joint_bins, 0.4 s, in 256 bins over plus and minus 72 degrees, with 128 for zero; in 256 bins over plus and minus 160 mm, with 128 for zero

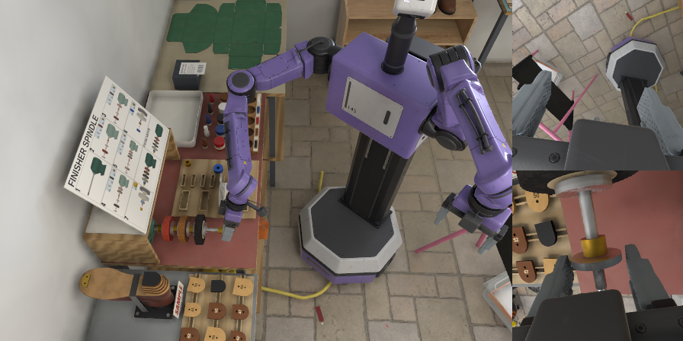R joints 86 29 79 77 48 77 -95, 649 -143 99, 37 -4 -93, -73 -63 -26, 57. L joints 162 -16 -48 87 61 -112 -8, 423 413 492, 0 0 -100, 0 -100 0, 94. Torso joints 791. Camera 1018 396 1347, -40 -42 -82, -69 73 -4

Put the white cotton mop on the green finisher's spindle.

132 132 130 137 126 140 139 155 128 128 128 129 128 129 127 255 131
